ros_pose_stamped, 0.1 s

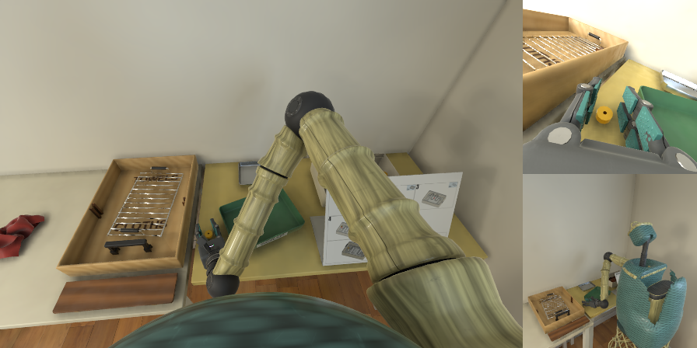R 542 158 49, 89 32 -32, 35 -94 1, 39. Base. Head -4 47. Camera 130 -5 764, 68 -5 -73, -7 -100 0
pose: {position: {x: 0.5421, y: 0.1582, z: 0.0488}, orientation: {x: -0.801, y: -0.144, z: -0.573, w: 0.100}}
gripper: {position: 0.0392}
base: {forward: 0.0000, left: 0.0000, turn_left: 0.000}
head: {pan: -0.068, tilt: 0.821}

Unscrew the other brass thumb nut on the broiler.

pose: {position: {x: 0.5463, y: 0.1587, z: 0.0626}, orientation: {x: -0.861, y: -0.156, z: -0.477, w: 0.082}}
base: {forward: -0.0001, left: 0.0000, turn_left: 0.000}
head: {pan: -0.068, tilt: 0.823}
